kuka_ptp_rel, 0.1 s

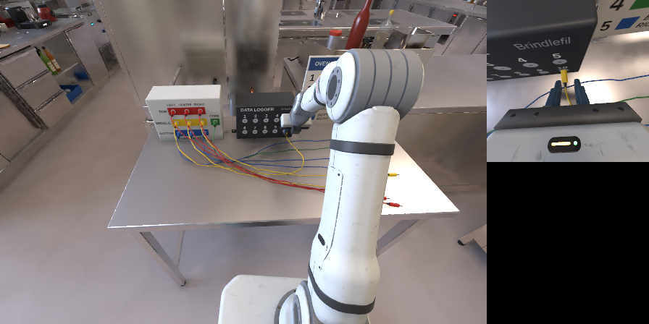R joints 2 29 100 10 21 -15, 711 -7 68, 51 5 -86, 8 -100 -1, 24. Torso joints 438. Base. Head 3 46. Camera 3 154 591, 70 4 -72, 5 -100 0

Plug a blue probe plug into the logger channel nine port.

PTP_REL {A1 0.80, A2 -1.02, A3 0.76, A4 -4.58, A5 0.32, A6 6.88}
